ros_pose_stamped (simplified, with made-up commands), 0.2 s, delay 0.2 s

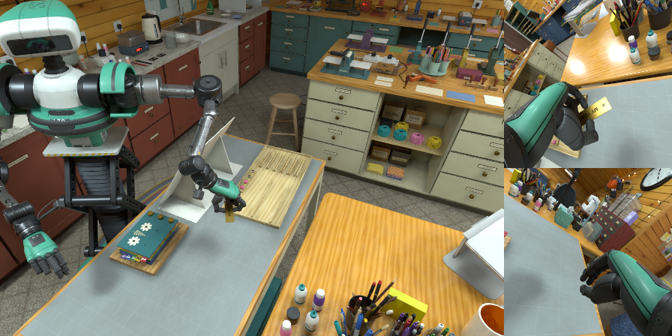R 520 77 128, 31 27 -91, 66 62 41, 4, tips 15 37 124, 23 56 126, 6 56 126, -10 40 66, -21 39 60. L 350 579 189, -2 1 -100, 6 -100 -1, 12, tips 17 -28 107, 18 -65 108, 6 -45 64, -10 -42 57, -22 -41 52. Base. Camera 1126 609 977, -79 5 -61, 5 100 1
right_pose: {position: {x: 0.5205, y: 0.0769, z: 0.1279}, orientation: {x: 0.390, y: 0.896, z: 0.191, w: 0.093}}
right_gripper: {position: 0.0037}
right_thumb: {thumb_x: 0.0146, thumb_y: 0.0373, thumb_z: 0.1245}
right_index: {index_x: 0.0234, index_y: 0.0558, index_z: 0.1255}
right_middle: {middle_x: 0.0062, middle_y: 0.0563, middle_z: 0.1256}
right_ring: {ring_x: -0.0099, ring_y: 0.0403, ring_z: 0.0661}
right_little: {little_x: -0.0212, little_y: 0.0392, little_z: 0.0599}
left_pose: {position: {x: 0.3501, y: 0.5790, z: 0.1887}, orientation: {x: -0.999, y: -0.031, z: 0.008, w: 0.003}}
left_gripper: {position: 0.0124}
left_thumb: {thumb_x: 0.0174, thumb_y: -0.0276, thumb_z: 0.1066}
left_index: {index_x: 0.0179, index_y: -0.0653, index_z: 0.1078}
left_middle: {middle_x: 0.0062, middle_y: -0.0448, middle_z: 0.0642}
left_ring: {ring_x: -0.0097, ring_y: -0.0418, ring_z: 0.0575}
left_little: {little_x: -0.0216, little_y: -0.0412, little_z: 0.0523}
base: {forward: 0.0000, left: 0.0000, turn_left: 0.000}

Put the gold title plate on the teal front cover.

right_pose: {position: {x: 0.5204, y: 0.0770, z: 0.1280}, orientation: {x: 0.390, y: 0.896, z: 0.190, w: 0.093}}
right_thumb: {thumb_x: 0.0146, thumb_y: 0.0371, thumb_z: 0.1246}
right_index: {index_x: 0.0234, index_y: 0.0551, index_z: 0.1255}
right_middle: {middle_x: 0.0062, middle_y: 0.0555, middle_z: 0.1255}
right_ring: {ring_x: -0.0100, ring_y: 0.0406, ring_z: 0.0657}
right_little: {little_x: -0.0213, little_y: 0.0393, little_z: 0.0595}
left_pose: {position: {x: 0.4035, y: 0.5445, z: 0.2057}, orientation: {x: -0.988, y: 0.152, z: 0.002, w: 0.006}}
left_gripper: {position: 0.0087}
left_thumb: {thumb_x: 0.0174, thumb_y: -0.0290, thumb_z: 0.1047}
left_index: {index_x: 0.0177, index_y: -0.0623, index_z: 0.1067}
left_middle: {middle_x: 0.0062, middle_y: -0.0448, middle_z: 0.0641}
left_ring: {ring_x: -0.0098, ring_y: -0.0420, ring_z: 0.0572}
left_little: {little_x: -0.0213, little_y: -0.0412, little_z: 0.0524}
base: {forward: 0.0002, left: -0.0001, turn_left: 0.000}
